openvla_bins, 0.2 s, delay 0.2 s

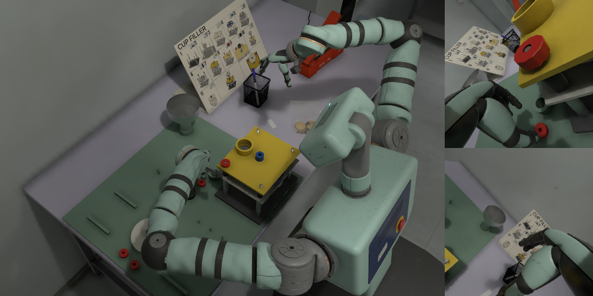R 162 -216 1328, 1 63 78, -78 -47 40, 81, tips 13 -10 103, 18 89 104, 3 90 105. L -55 73 1404, 2 63 78, -14 77 -62, 28, tips 13 -11 105, 13 -66 106, 5 -36 62. Base. Camera 1993, -1 -63 -78

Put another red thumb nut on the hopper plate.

128 128 128 128 128 128 255 128 128 128 128 128 128 128 128 128 126 134 140 128 128 128 84 128 128 128 128 128 128 128 128 128 128 128 128
